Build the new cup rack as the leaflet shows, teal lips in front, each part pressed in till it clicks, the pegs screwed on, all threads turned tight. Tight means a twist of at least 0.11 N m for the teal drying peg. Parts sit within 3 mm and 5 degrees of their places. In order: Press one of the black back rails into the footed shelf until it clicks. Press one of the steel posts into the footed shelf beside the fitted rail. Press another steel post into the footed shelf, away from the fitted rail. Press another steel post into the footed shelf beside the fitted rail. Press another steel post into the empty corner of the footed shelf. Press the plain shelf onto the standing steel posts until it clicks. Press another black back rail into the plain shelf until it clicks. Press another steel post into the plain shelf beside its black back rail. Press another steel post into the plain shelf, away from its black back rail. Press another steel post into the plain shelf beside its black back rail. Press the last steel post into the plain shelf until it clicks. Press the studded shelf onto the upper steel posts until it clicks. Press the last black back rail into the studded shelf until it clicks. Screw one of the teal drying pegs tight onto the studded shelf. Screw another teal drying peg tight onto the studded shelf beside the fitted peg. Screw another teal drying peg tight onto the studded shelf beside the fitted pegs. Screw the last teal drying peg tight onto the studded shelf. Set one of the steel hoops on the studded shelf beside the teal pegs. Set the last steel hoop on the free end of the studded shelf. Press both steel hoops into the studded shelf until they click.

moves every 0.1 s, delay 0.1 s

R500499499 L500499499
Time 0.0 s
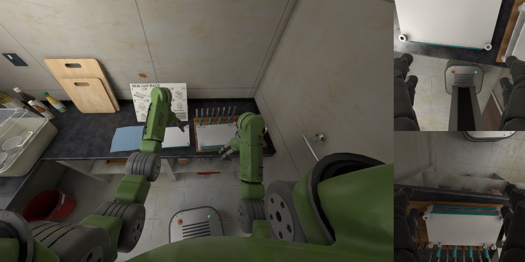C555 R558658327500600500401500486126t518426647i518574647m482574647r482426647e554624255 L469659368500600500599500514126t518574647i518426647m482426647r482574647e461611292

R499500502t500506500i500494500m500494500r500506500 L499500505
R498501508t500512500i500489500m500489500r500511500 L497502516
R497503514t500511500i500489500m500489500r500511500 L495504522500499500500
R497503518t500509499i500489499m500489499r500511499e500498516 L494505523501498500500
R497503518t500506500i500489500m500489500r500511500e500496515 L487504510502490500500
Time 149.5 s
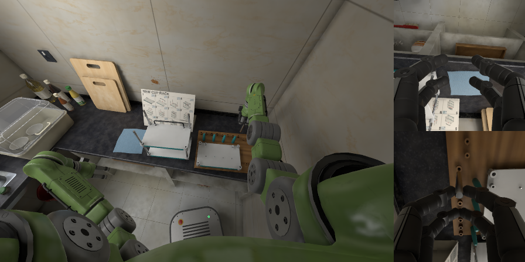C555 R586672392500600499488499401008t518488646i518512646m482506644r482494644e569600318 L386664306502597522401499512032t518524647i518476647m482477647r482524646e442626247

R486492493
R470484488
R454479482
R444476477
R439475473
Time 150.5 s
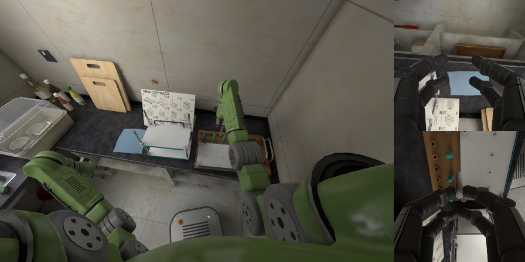C555 R541654374500600500488500401008t518488646i518512646m482506644r482494644e550606299 L386664306502597522401500512032t518524647i518476647m482477647r482524646e443626247

R440483467
R440483468500500500500
R439484468
R439485469e478491490 Le499501501
R442487471
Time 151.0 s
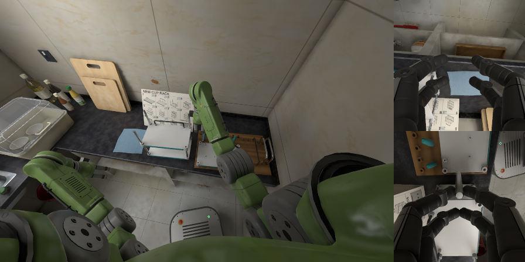C555 R509646358501600501488501401008t518488646i518512646m482506644r482494644e539605290 L386664306502597522401500512032t518524647i518476647m482477647r482524646e443626247

R447488474
R460491480e483490497 Le500501500
R473493487e489490498 Le500502500
R487496493
hold
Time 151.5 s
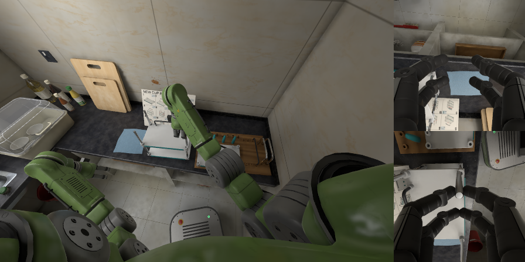C555 R488642349501600500488501401008t518488646i518512646m482506644r482494644e530601287 L386665306502597522401500512032t518524647i518476647m482477647r482524646e443628247

R501499499
hold
hold
hold
hold
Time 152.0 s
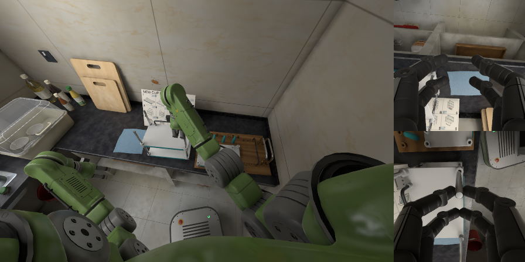C555 R487641348500600500488500401008t518488646i518512646m482506644r482494644e529600287 L386665306502597522401500512032t518524647i518476647m482477647r482524646e443628247

R502500499
hold
hold
hold
R502501499499500501500
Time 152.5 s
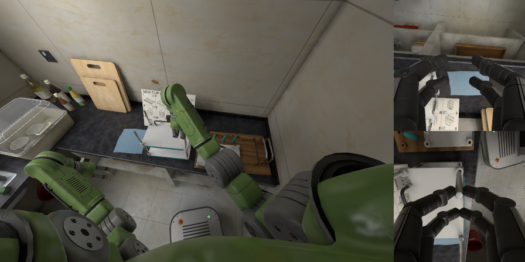C555 R487642348500600500488500401008t518488646i518512646m482506644r482494644e529601287 L386665306502597522401500512032t518524647i518476647m482477647r482524646e443628247

R502503499
R502505499
R502505499
R502506499500500500500
R501507499
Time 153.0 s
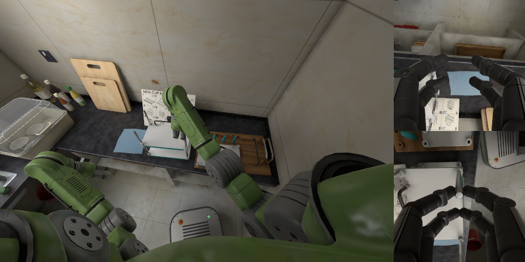C555 R487644348500600499488499401008t518488646i518512646m482506644r482494644e530602287 L386665306502597522401500512032t518524647i518476647m482477647r482524646e443628247

R501507499
R501506499
hold
hold
hold
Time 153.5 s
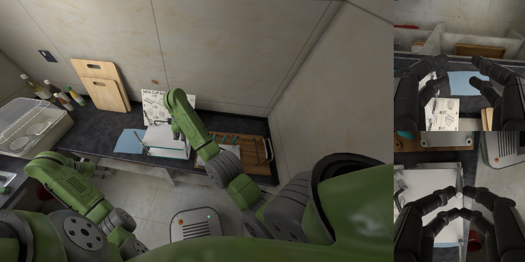C555 R487647348500600499488499401008t518488646i518512646m482506644r482494644e530604287 L386665306502597522401500512032t518524647i518476647m482477647r482524646e443628247

Rt500503499i500495498m500498499r500502499
Rt500501500i500499500m500499500r500501500
Rt500499500i500501500m500501500r500499500
Rt500498500i500502500m500502500r500498500
Rt500498500i500502500m500503500r500497500
Rt500497500i500503500m500503500r500497500
Rm500504501r500495501
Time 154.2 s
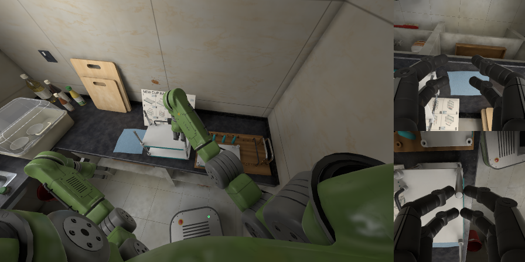C555 R487647348500600499488499401013t518486647i518514647m482509644r482491645e530604287 L386665306502597522401500512032t518524647i518476647m482477647r482524646e443628247

Rm500505501r500495501
Rt500499500m500506502r500495502
Rr500496501
R501496499r500497501
R502489500m500502500
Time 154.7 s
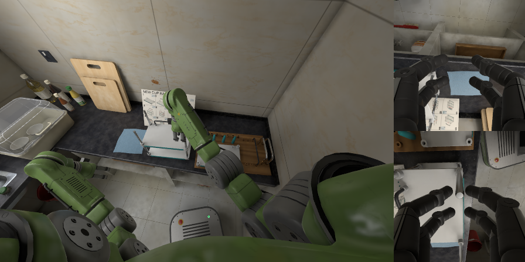C555 R487647348500600499488499401017t518483647i518516647m482515646r482485646e530604287 L386665306502597522401500512032t518524647i518476647m482477647r482524646e443628247

R502485500
R501486499501500500500m500501500r500499500
R501490499
hold
hold
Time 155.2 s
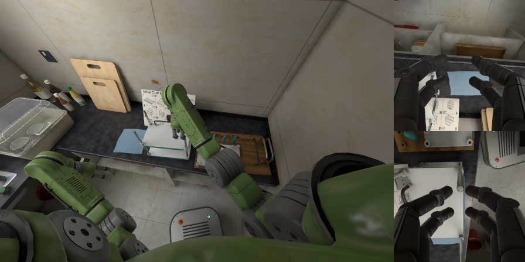C555 R487641349500600500488500401017t518483647i518517647m482517646r482483646e529601287 L386665306502597522401500512032t518524647i518476647m482477647r482524646e443628247

hold
Rt500505500i500495500m500496500r500505500
hold
Rt500505500i500495500m500495500
Rt500505500i500495500m500495500r500505500
Rt500505500i500495500m500495500r500505500
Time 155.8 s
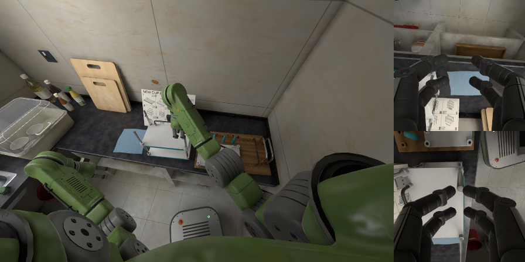C555 R487641349500600500488500401008t518488647i518512647m482513646r482487646e529600287 L386665306502597522401500512032t518524647i518476647m482477647r482524646e443628247

Rt500505500i500495500m500495500r500505500
R502500499t500505500i500494500m500495500r500505500
R502503499m500495500r500505500
R501506499t500506497i500492496m500493497r500507497
R501507499t500508497i500489495m500491496r500510496
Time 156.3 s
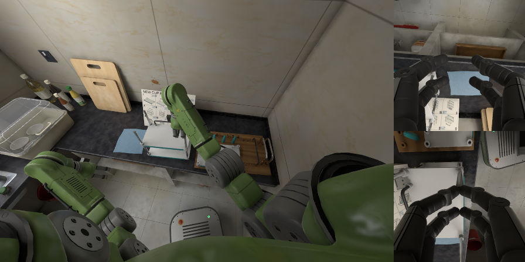C555 R488642349500600500488500401000t518494647i518507648m482507647r482493647e530601287 L386665306502597522401500512032t518524647i518476647m482477647r482524646e443628247

R501510499t500508496i500488495m500490495r500510495
R502512499t500509496i500487494m500489495r500511495
R502514499t500509496i500485494m500488494r500512494
R502516498t500510496i500484493m500487494r500513494
R502516498i500482492m500485493r500515493
